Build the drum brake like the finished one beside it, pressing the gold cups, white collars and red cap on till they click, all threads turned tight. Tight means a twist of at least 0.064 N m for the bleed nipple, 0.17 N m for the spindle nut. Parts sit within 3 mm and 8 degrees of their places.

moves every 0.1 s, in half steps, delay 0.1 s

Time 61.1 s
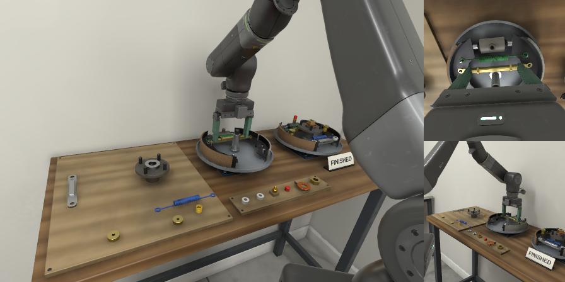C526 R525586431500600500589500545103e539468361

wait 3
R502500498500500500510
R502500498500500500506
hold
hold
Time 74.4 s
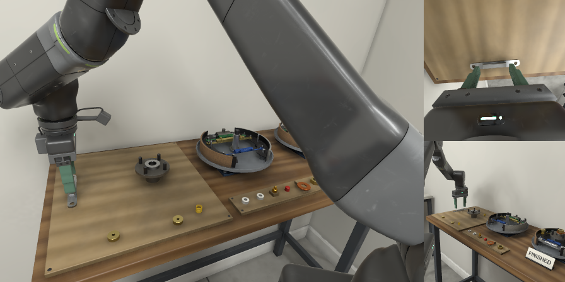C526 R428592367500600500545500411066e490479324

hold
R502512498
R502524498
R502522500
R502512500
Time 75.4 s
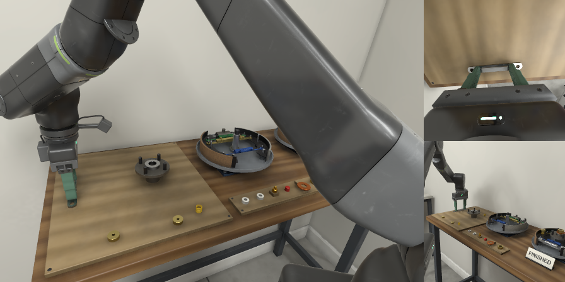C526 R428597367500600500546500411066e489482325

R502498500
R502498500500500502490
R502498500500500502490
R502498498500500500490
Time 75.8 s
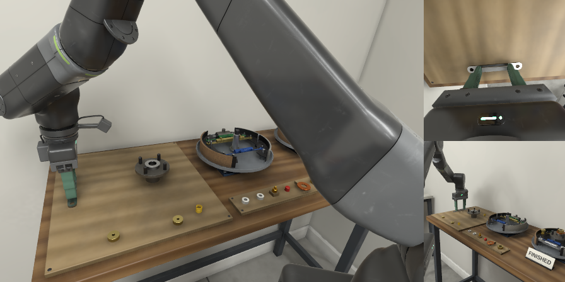C526 R428597367500600500546500411059e489481325

hold
hold
R502498500
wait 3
R504486499
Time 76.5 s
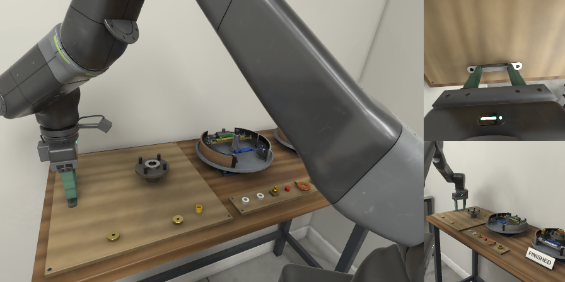C526 R428597367500600500546500411059e489482325

R510468502500498500500
R530438511500488500500
R555418521500478500500
R587426532500464500500
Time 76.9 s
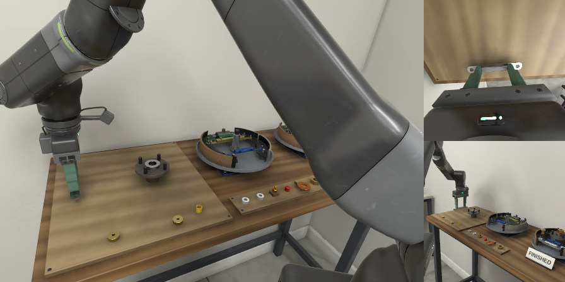C526 R434585369500600500554500416059e496473324

R613452542500454500500
R627478547500450500500
R629492548500448498500
R629498548500446498500
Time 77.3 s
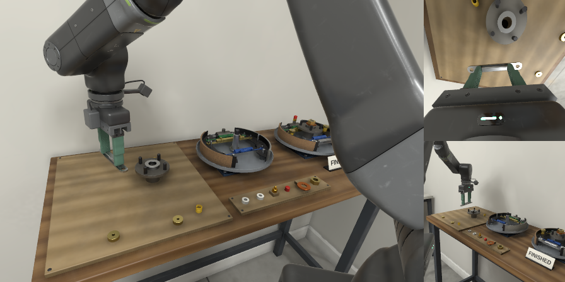C526 R461578379500600500581500441059e512461328

R630498550500446498500
R630498550500446500500
R631498548500446500500
R631498548500446498500
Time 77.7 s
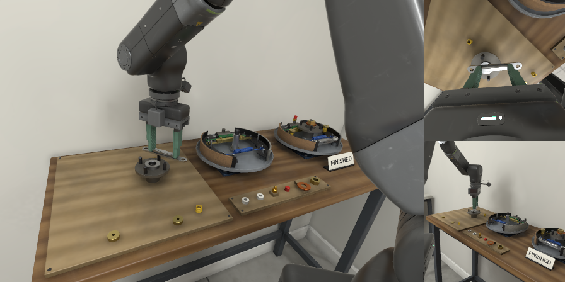C526 R486578389499600499597501474059e526455334

R629498548502446498500
R629500548502446498500
R629498548500448498500
R623498547500450498500
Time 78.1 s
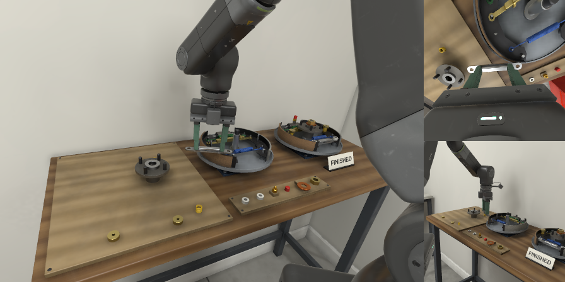C526 R514579399500600500599500515059e539453340

R611498542500454500500
R581498531500466500500
R549500517500480498500
R521508507500490498500
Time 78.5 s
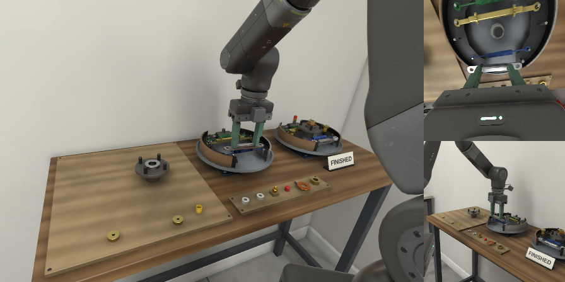C526 R535578407499600499590501543059e547453344

R506512501
hold
R500500498
R500498498502500500500
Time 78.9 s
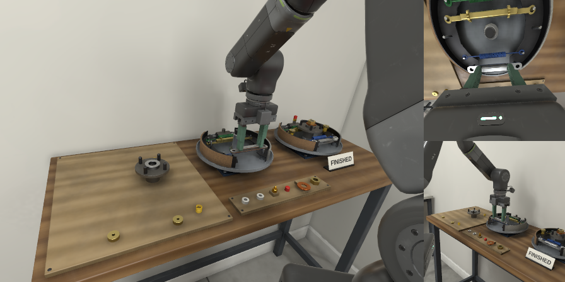C526 R537580408500600499589500545059e546454346

hold
hold
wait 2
R501498496
hold
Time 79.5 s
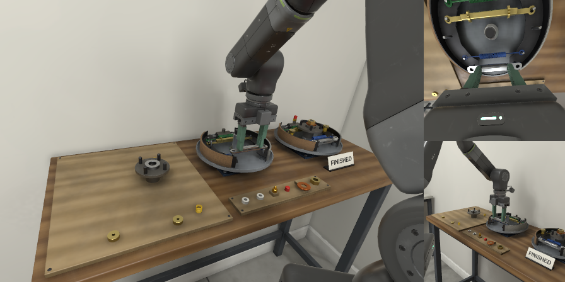C526 R537581408500600500589500545059e546454346

hold
R500498498
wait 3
R502500498498500498500
R503502497
R501506496
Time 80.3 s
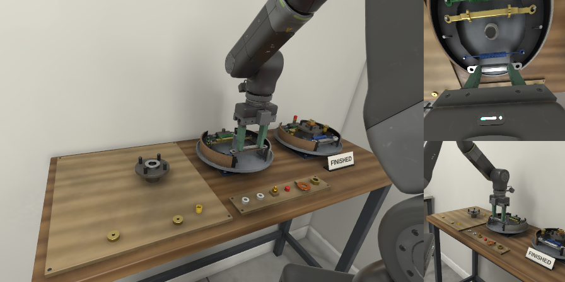C526 R537581408501600499589499545059e546454346

R501510496
R500510498
R502510498
R502510498
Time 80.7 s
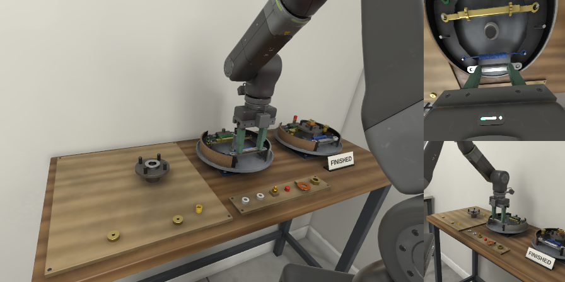C526 R537584407501600499589499545059e545455347

R500508498
R500508498
R500506498
R500504498
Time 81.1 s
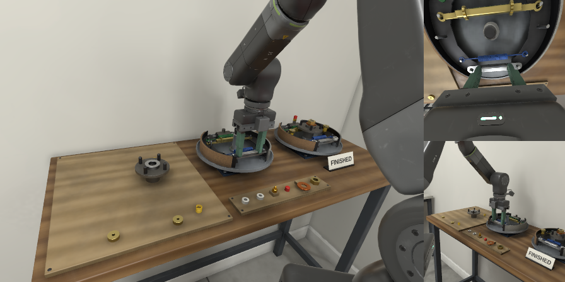C526 R537586407501600499589499546059e545456349

hold
hold
R502500498500500500510
R502500498500500500506
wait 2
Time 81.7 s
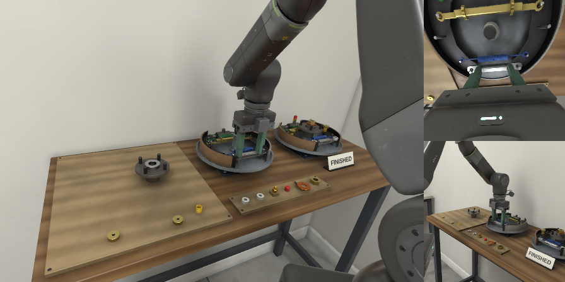C526 R537586407501600499589500546063e545456349

R500500498
hold
hold
hold
R501484496
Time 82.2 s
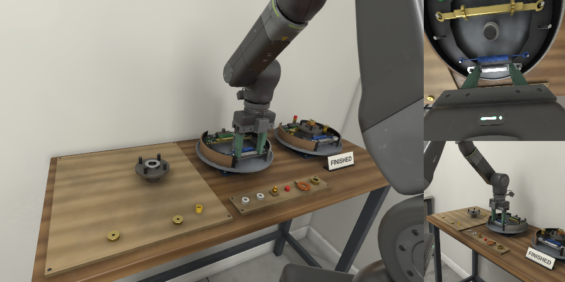C526 R537586407501600499589499546065e545456349

R502470490
R506466464
R511474435500498500462
R514496403500496500500
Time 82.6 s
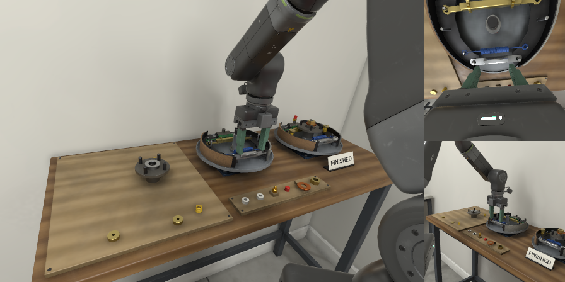C526 R537580400501600499589499546065e547451341

R517520383502496502500
R518544387502496502500
R515558409
R509548445
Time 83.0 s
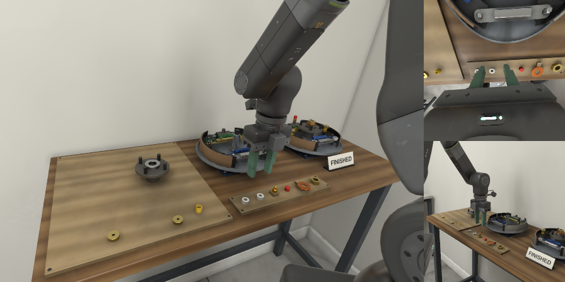C526 R540589377500600501588500548027e546448334

R504528474
R502512492
hold
hold
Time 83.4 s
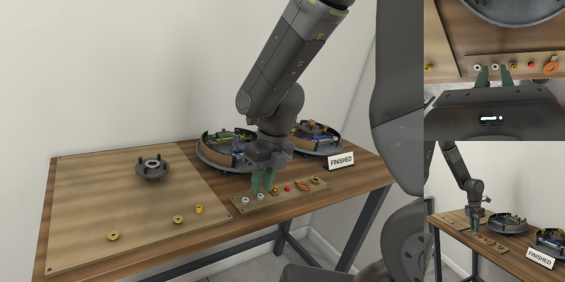C526 R541593374500600500588500548027e544450336

hold
R502514498500498500500
R504526501
R502522500
R500512500
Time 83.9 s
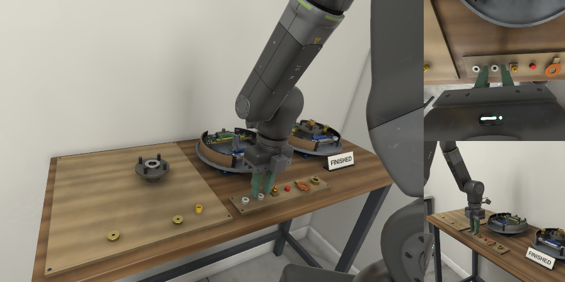C526 R541596374500600500587500549027e542452340

hold
R502500498
R502498498500500500473
hold
hold
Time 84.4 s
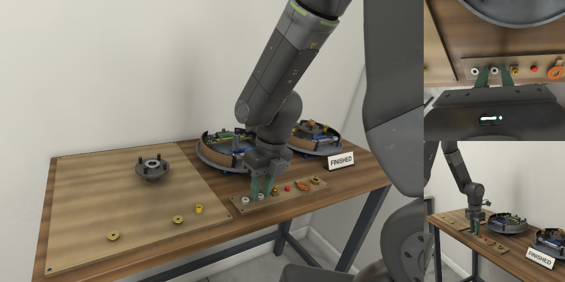C526 R541597374500600500587500549027e542452341

R500500498
hold
hold
hold
R502486500
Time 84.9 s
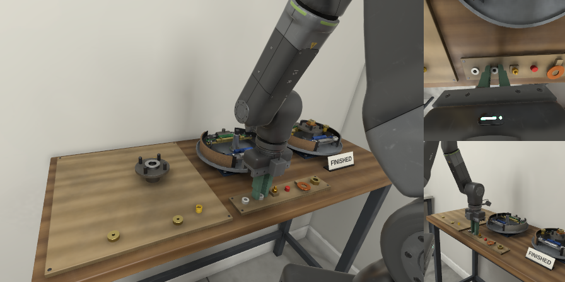C526 R541597374500600500587500549016e542452341

R503468507500494500500
R505440530500478500500
R511420558500462500500
R518428592500440500500
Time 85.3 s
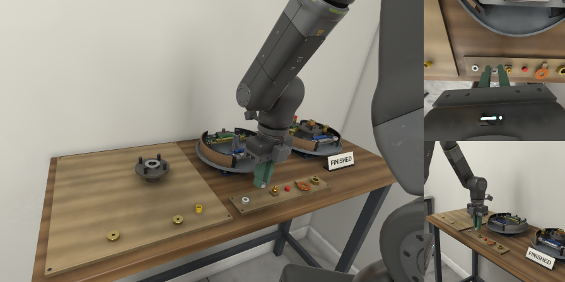C526 R543583383500600500574500567016e548447334

R520452617500424500500
R520478626500420500500
R519494615502424500500
R516500582502444498500
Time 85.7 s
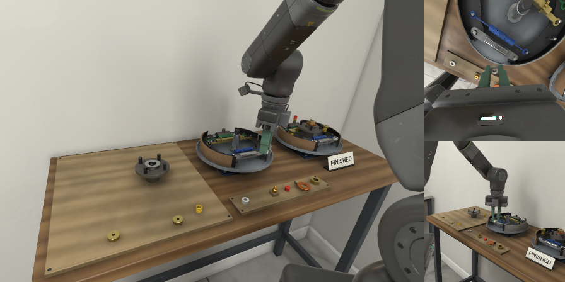C526 R547579407499600499531501595016e552452345

R510502547502466498500
R504506519502484500500
R501510504
R500510498
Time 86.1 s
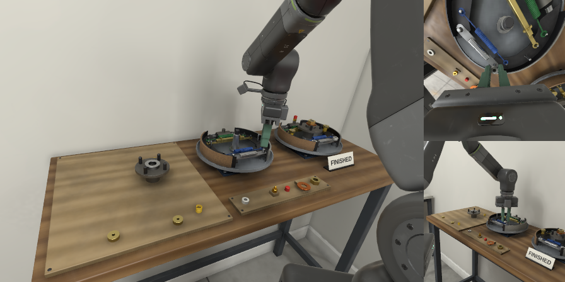C526 R548581414500600500516500599016e552455350

R500504498500500500500
hold
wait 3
R503502497500500498500
R503506497
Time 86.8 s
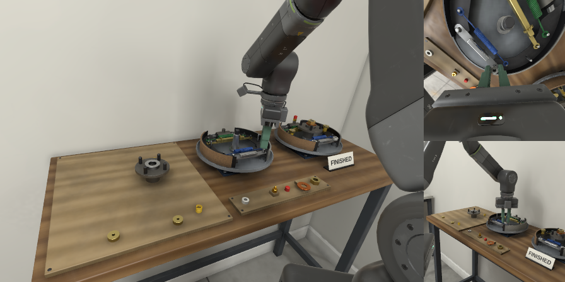C526 R548581414500600500516500599016e551456350

R500508498
R500508498
R502510498
R502510498
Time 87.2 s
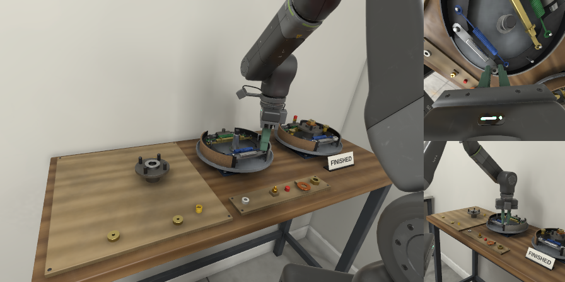C526 R548583414501600500516500599016e551457352

R500510498
R500506498
hold
hold
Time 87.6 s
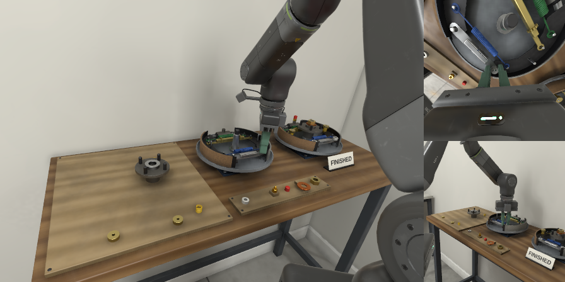C526 R548585414501600500516500599016e550457353

R500500498500500500510
R500500498500500500507
hold
hold
hold
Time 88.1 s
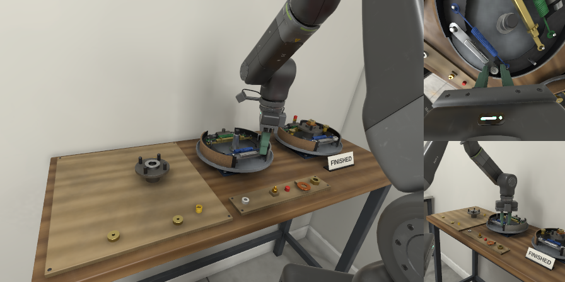C526 R548586414501600500516500599023e550457353

R503492497
R503486497
R503486497
R504490499
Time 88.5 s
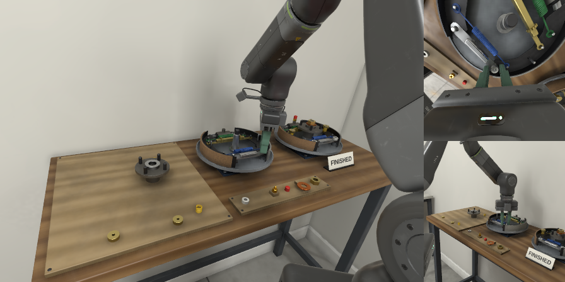C526 R548584414501600500516500599023e551456351

hold
hold
R501498496500500502487
hold
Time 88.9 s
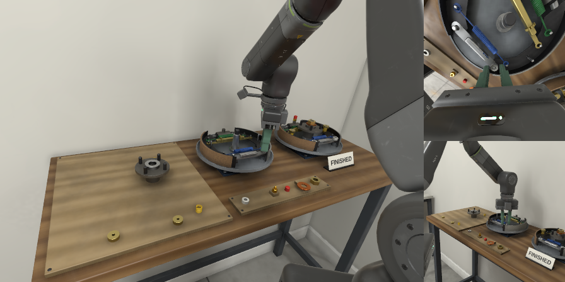C526 R549583414501600500516500599023e551456351

hold
hold
R500500498
R500504498
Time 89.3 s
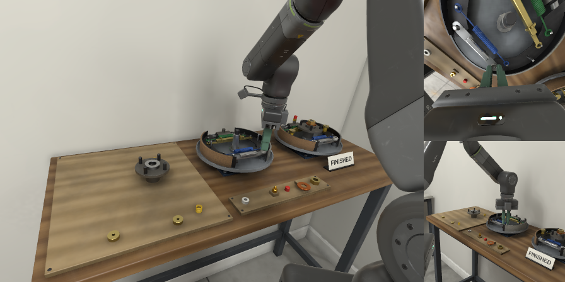C526 R549583414500600500516500599010e551456351

R502510498
R502514498
R500516498
R500524498
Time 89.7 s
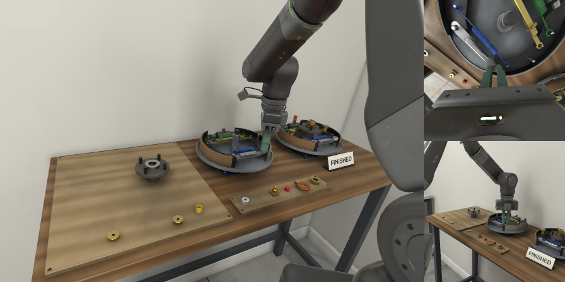C526 R549584414500600500516500599010e551457352

R500528498
R500528498500500500500
hold
hold
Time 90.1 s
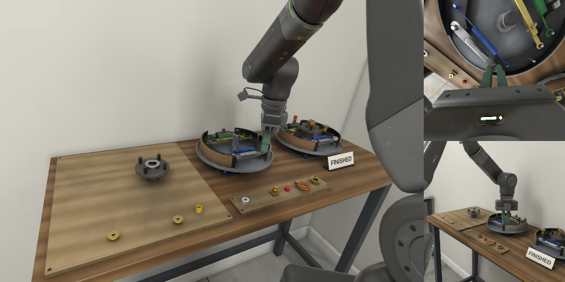C526 R549584414500600501516499599010e551457352

R501500496
R498474489500506500500
R487460466502522500500
R477464437502542500517
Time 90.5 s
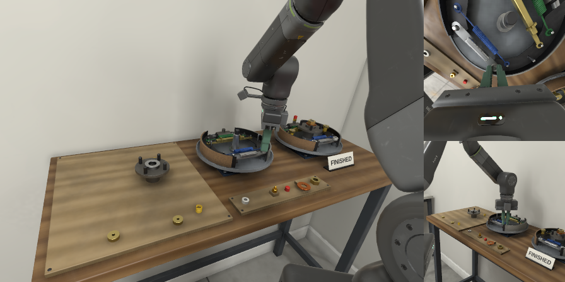C526 R548581412500600501520499598010e551454347

R466482406500562500500
R457498383498578502500
R453516374498586502500
R454534377500586502500
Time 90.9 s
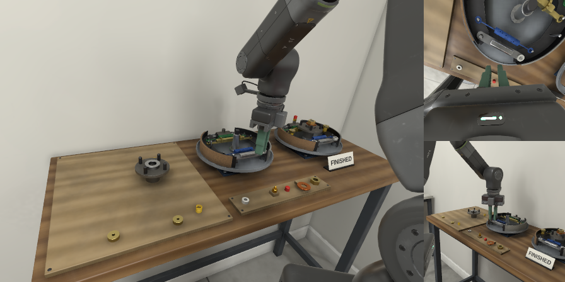C526 R539579391500600501565499576027e548447333

R462554395500572502500
R472562418498556502500
R483550451498534500500
R492528480500514500500
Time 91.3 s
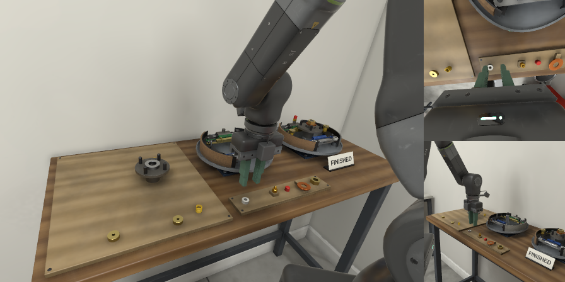C526 R531591369501600500594499535027e540449331

R499512494500504502500
hold
hold
hold
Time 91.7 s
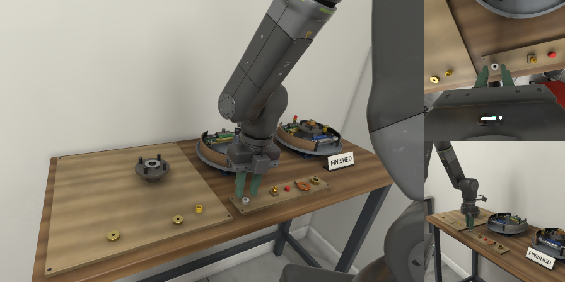C526 R531593369500600500594500533027e539449332

hold
hold
R502500500
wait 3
R502514498
R502526498
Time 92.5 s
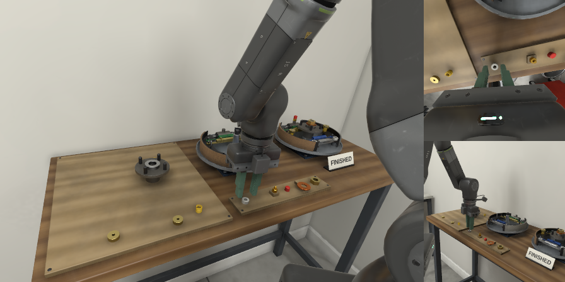C526 R531594369500600500594500533027e538450334

R502522500
R502512500
hold
R500500498
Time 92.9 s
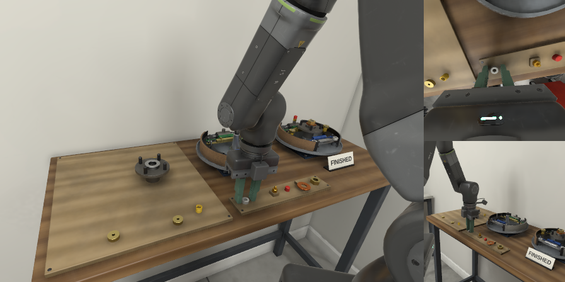C526 R531598369500600500594500533027e536452337

R500500498500500500473
hold
hold
hold
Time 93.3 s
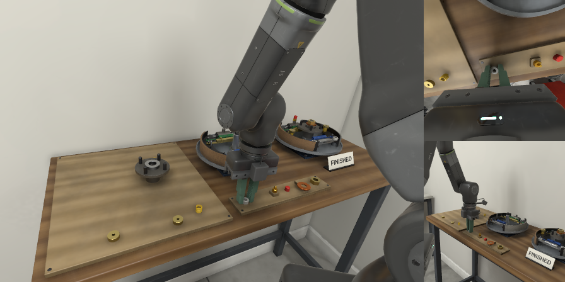C526 R531598369500600500594500533017e535452337

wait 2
R502488500
R501472506500504500500
R497444524500518500500
R492424545500534500500
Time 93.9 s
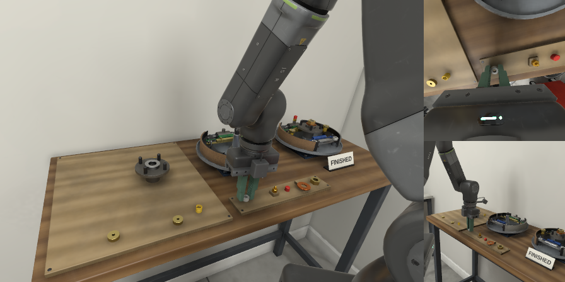C526 R531593370500600500595500530017e540449333

R485428576500554500500
R481448600500572500500
R480472606500574500500
R482492596500568500500
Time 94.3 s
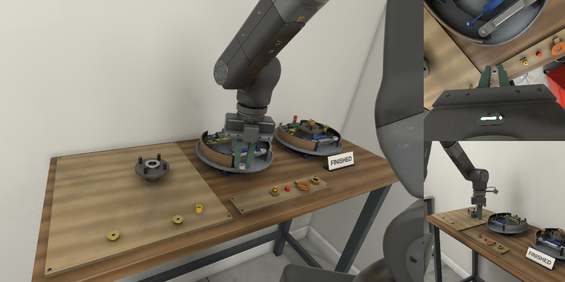C526 R527579391500600499598500479017e543449335

R486500569502550500500
R493502537502528500500
R499506514502512500500
R502510502
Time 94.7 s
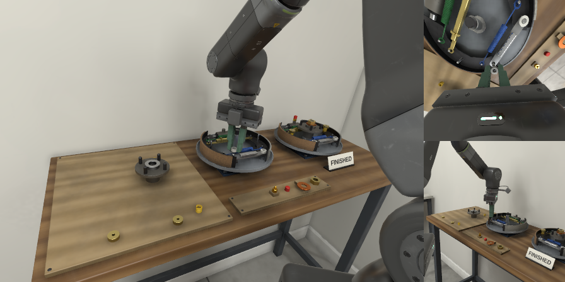C526 R525580402500600500589500455017e541453342

R500508498
hold
hold
hold
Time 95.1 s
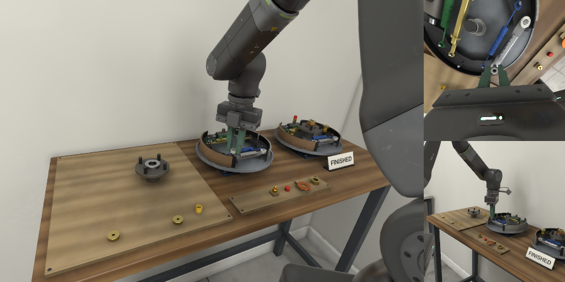C526 R525582402500600500589500455017e541454342

hold
hold
R503498497
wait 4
R502500498
R502504498498500500500
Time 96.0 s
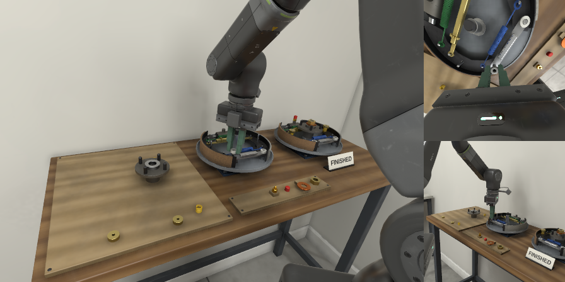C526 R525582402500600500589500455017e541454342

R502508498
R502510498
R502510498
R500510498
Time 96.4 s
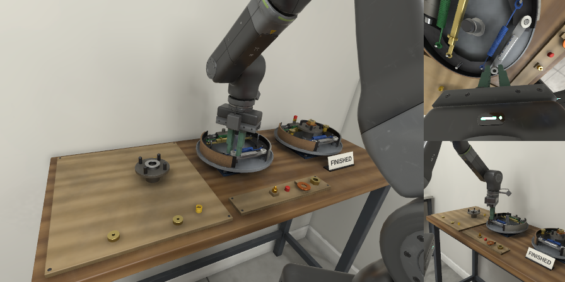C526 R525584402500600499589499455017e540455344

R500510498
R502508498
hold
hold
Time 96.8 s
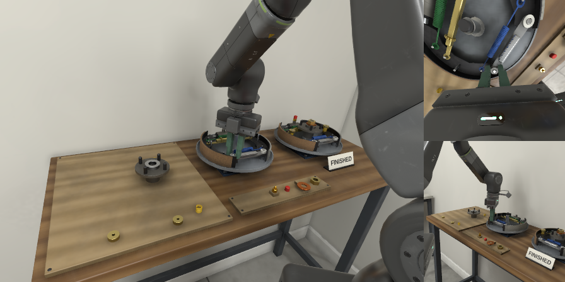C526 R525586402500600499589499455017e539456345

R500500498500500500510
R500500498500500500506
hold
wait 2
R503494497
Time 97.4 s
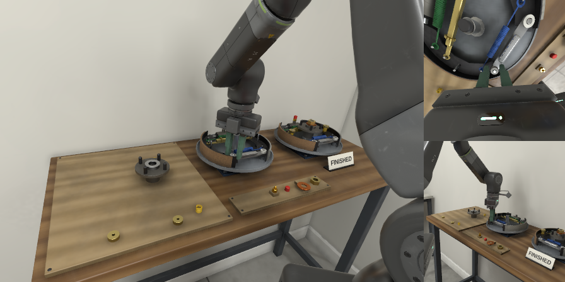C526 R525586402500600499589499455023e539456345

R503488497
R501484496
R499486496502500500500
hold
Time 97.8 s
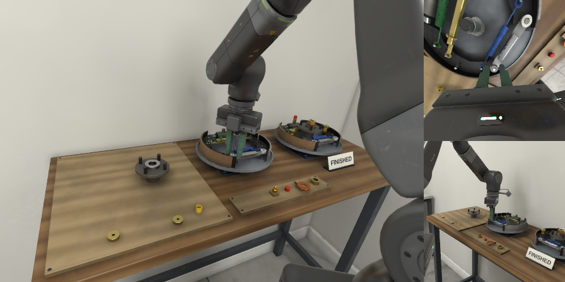C526 R525583402500600500589500455023e540454343

hold
R500498498500500500487
hold
hold
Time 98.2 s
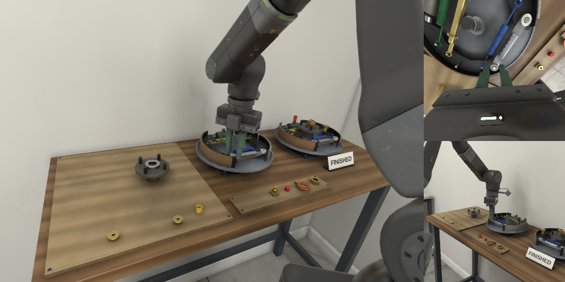C526 R525583401500600500589500455009e540454343

hold
hold
R502502498
R502508498
R502512498
